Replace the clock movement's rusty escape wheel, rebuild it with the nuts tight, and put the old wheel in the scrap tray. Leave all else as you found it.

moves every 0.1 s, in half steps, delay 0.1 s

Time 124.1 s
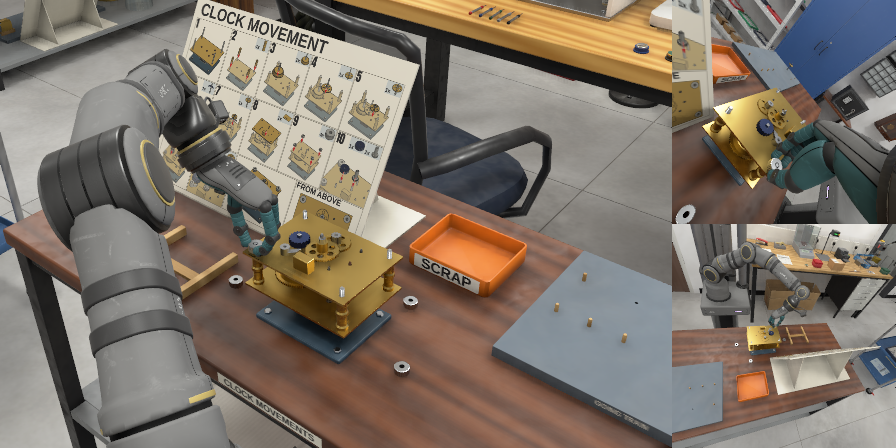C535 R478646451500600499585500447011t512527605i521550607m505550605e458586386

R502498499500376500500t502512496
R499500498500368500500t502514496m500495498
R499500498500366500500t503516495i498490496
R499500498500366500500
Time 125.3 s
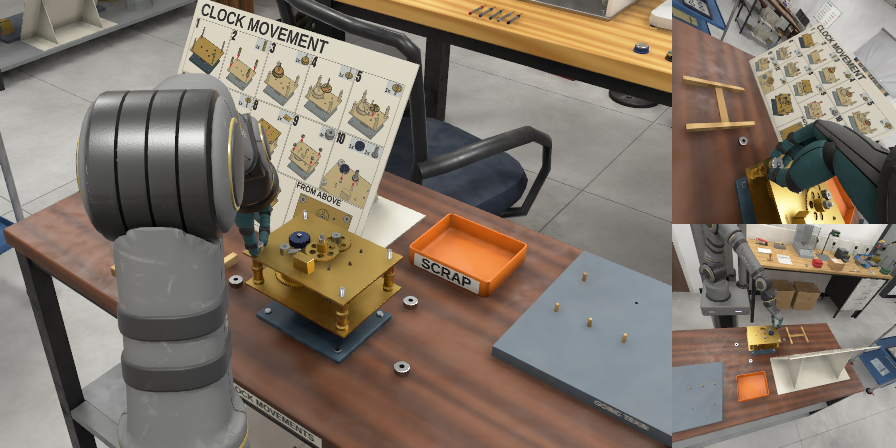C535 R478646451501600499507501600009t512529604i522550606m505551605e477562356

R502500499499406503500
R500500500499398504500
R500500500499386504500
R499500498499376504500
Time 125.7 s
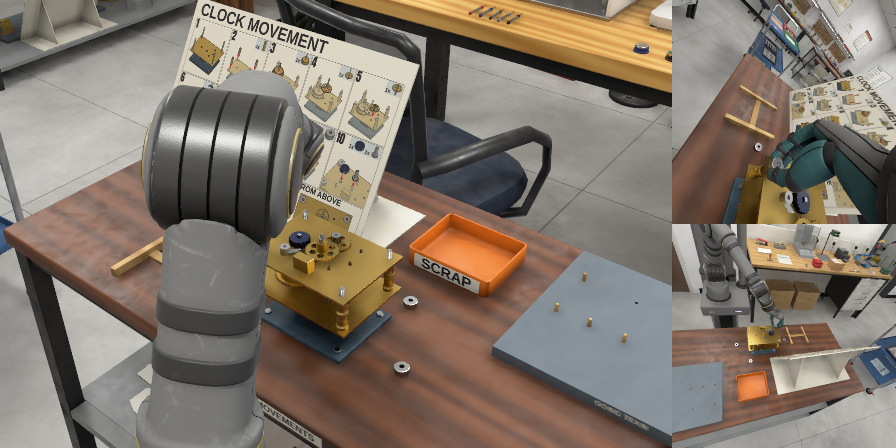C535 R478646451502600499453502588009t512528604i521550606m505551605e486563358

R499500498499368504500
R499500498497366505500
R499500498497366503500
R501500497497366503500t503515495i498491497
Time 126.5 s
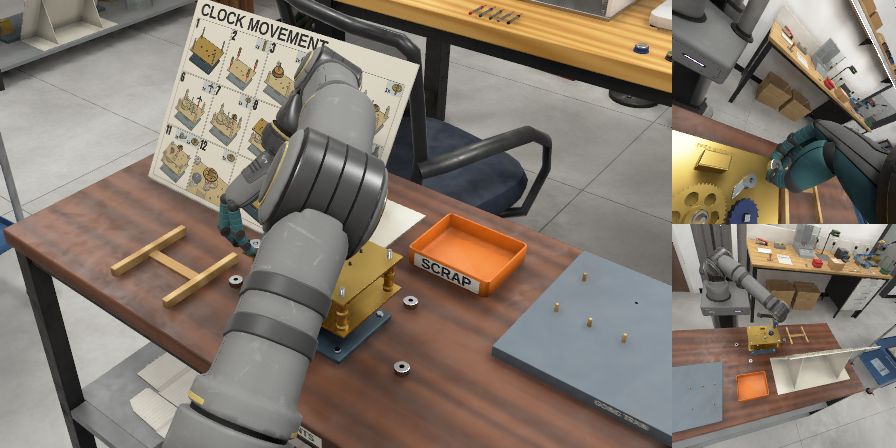C535 R478646451501600501410501457010t514526605i521548606m505549605e500587386

R503500497498482501500t500505499i499497499m500499499
R503500497500500500500t499499500i499500500m500501500
R501500497500538500500t499498500i500501500m500502500
R501500497500582500500t499498500i500502500m500502500
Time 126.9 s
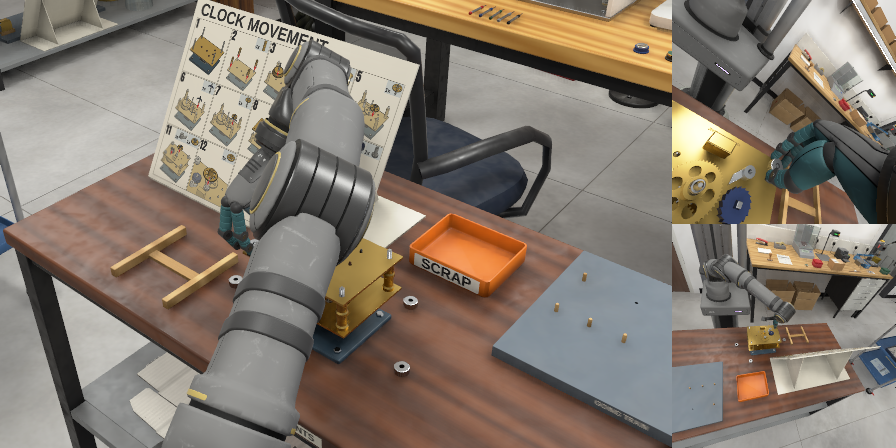C535 R478646451500600501416501446012t514525605i521550606m505550605e498592390

R501498497501616502500t500498500i500502500m500503500
R503498497501630502500t500496499i500506499m500505500
R503498497501634502500i499507499
R503498497501636502500t500498500i499505500m500503501
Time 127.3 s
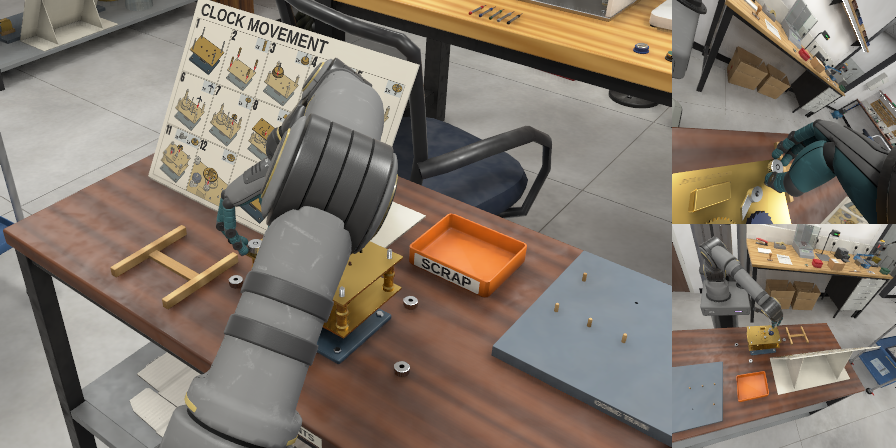C535 R478646451501600500400501506020t513522604i521553606m505554605e501580379

R504498499501636502500t500501500i499502500
R504498499501636502500
R504498499500628500500
R504500499502618499500
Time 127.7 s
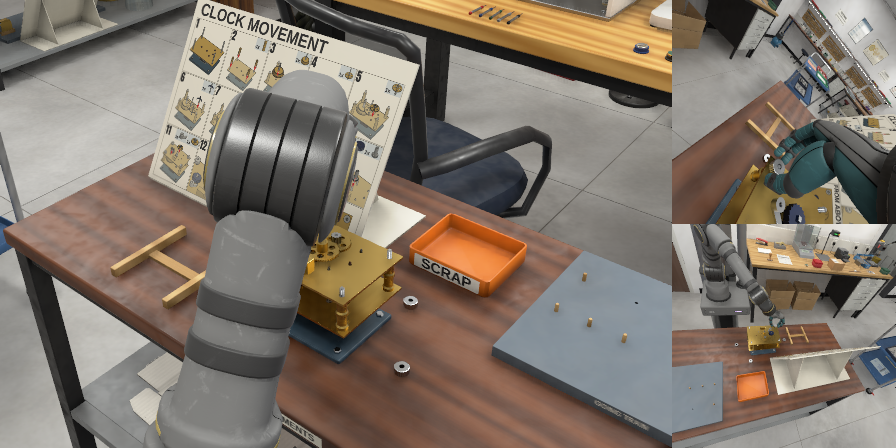C535 R478646451500600499435501576022t513521604i520557605m505556606e494567364

R502498499502608499500
R500498500502596499500m500501500
R498498501503588501500e441492485
R498498501502586499500
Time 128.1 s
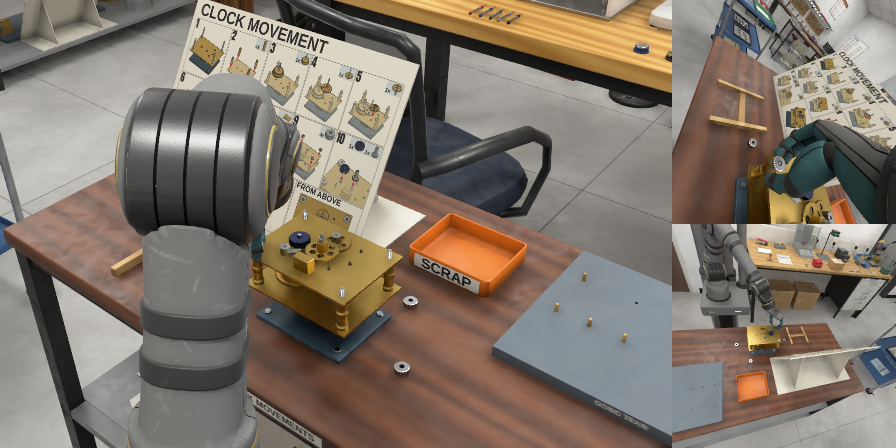C535 R478646451500600499491502600022t513522604i520557605m505556605e483562357

R499496503502590499500e442502502
R503496501501596497500
R505496503501606497500m501500500
R506496504501618496500
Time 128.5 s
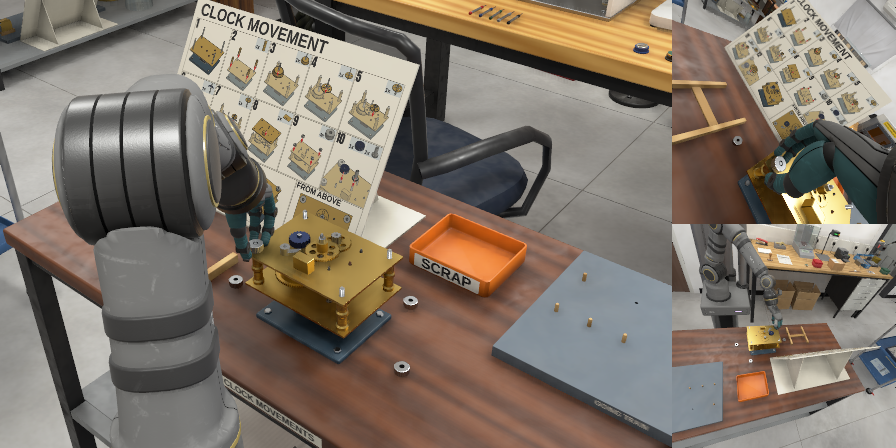C535 R477646451499600499543502590023t513522604i520557605m505557605e474562356

R504496505501628496500
R503496503501634496500
R500498500501634496500m499499500
R502498499499634496500
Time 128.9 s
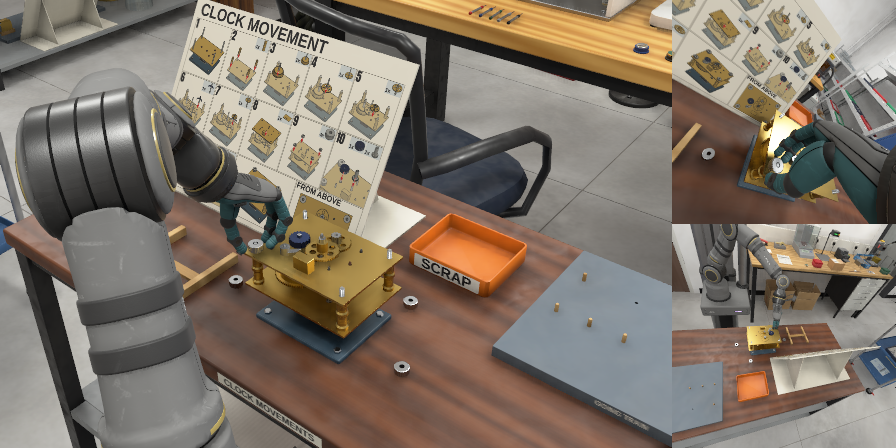C535 R478646451499600500592501538023t513522604i520557605m506557605e465567365

R499498498499634498500
R499500498499634498500
R499500498499610498500t500504500i500495500m500495500
R500500500498568501500
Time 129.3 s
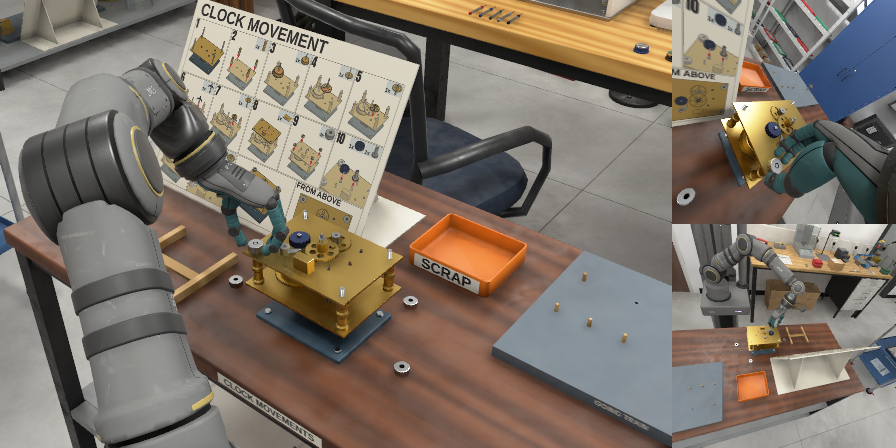C535 R478646451500600501592500461022t513522604i520557605m505556605e458579380

Rt500504500i500495500m500495500
Rt500504500i500495500m500495500
R501500497t500501500i500499500m500499500
Rt500504499i500498499m500498499
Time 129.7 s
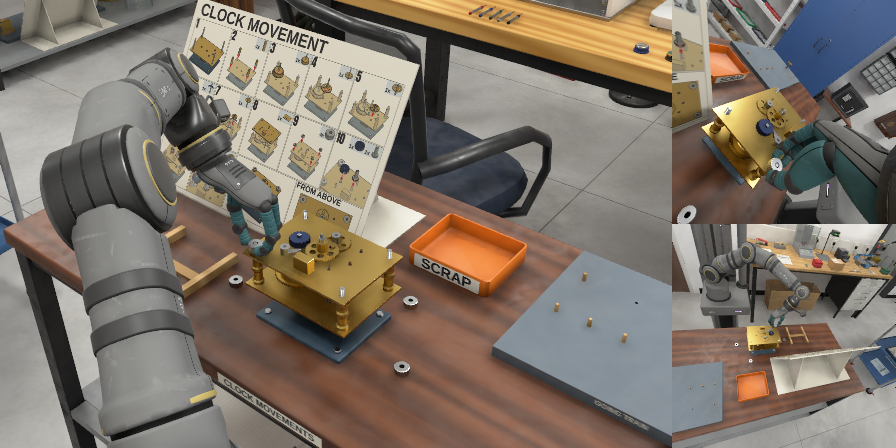C535 R478646451500600500583500444014t513525605i520552606m505551606e458586386

Rt501509497i499496498m500496497
Rt501513496i499493498m500494497
R502500499500492500500
R502498499500456500500i499493498m500494498
R504498499500414500500t501510497i499494498
R502498499500384500500t501508498i499495499m500496499
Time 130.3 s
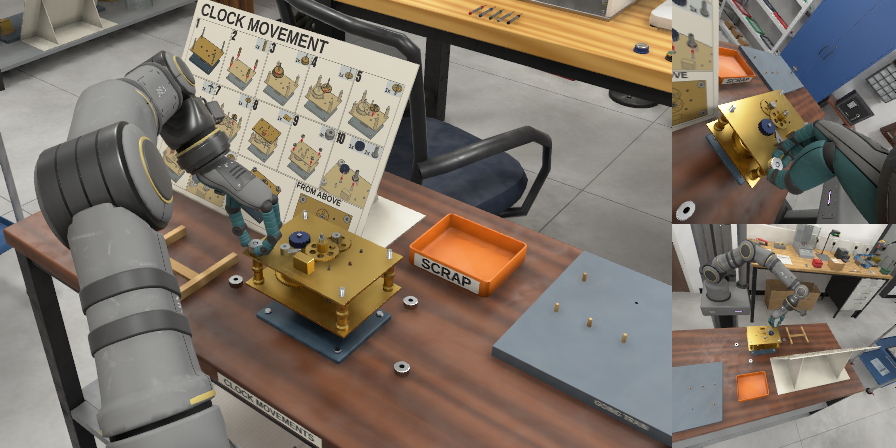C535 R478646451500600500589500455011t513527604i520551605m505550605e458584385

R502498499500370500500i499495498
R500498500500366500500t501510497i499494498m500496498
R500500500500366500500t501512496m499495498
R500500500500366500500t501513496i499494498
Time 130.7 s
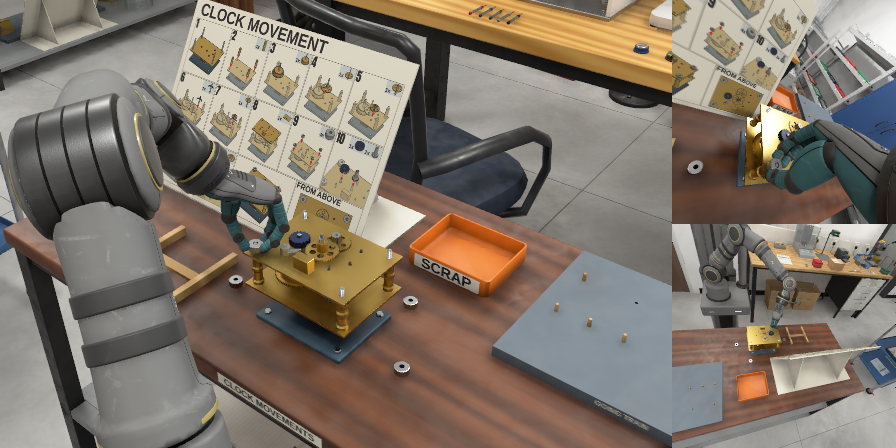C535 R478646451500600500596500528011t513526604i520551605m506550605e461571371

R499500498500368500500
R499500498501378502500i499493498m500495498
R499500498501388502500
R497500499501398502500
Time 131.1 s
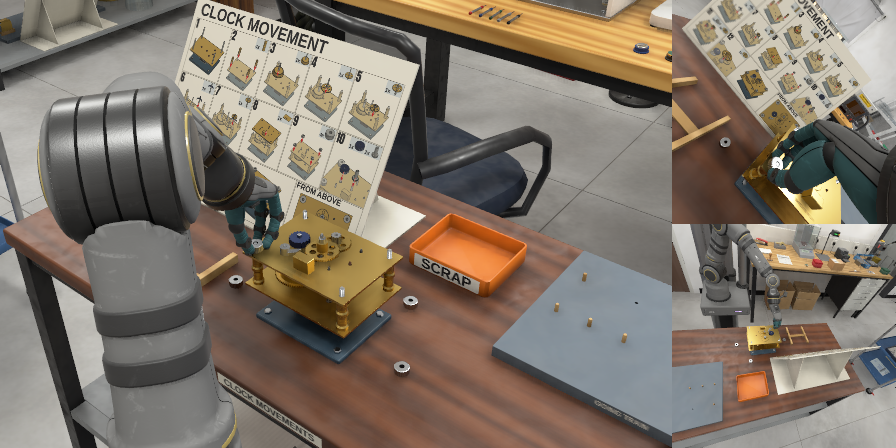C535 R478646451500600499551501586011t513528604i521552606m505550605e470563358

R499500498500406500500e548494491
R500500500500414500500t502509497i498491497m500493497
R500500500500416500500e556504510
R500502500501408502500
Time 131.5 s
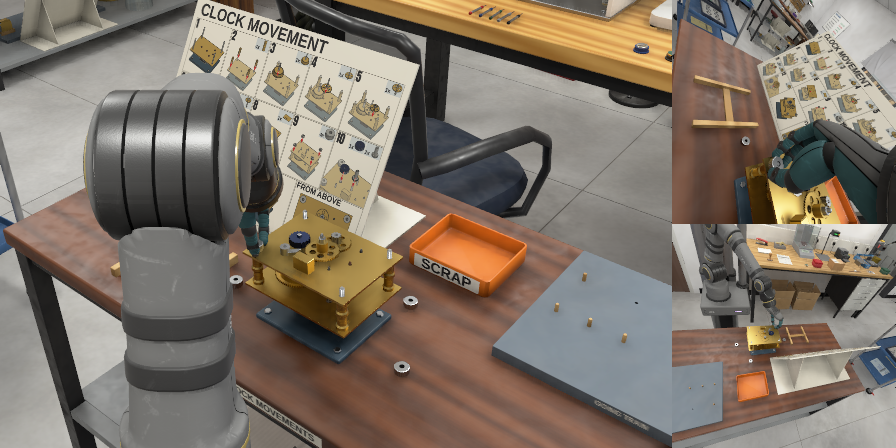C535 R478646451502600499493501600010t514528604i521552606m505551605e480562356

R500500500499400504500
R497500499499388504500
R497500499500378506500
R497500499499370504500
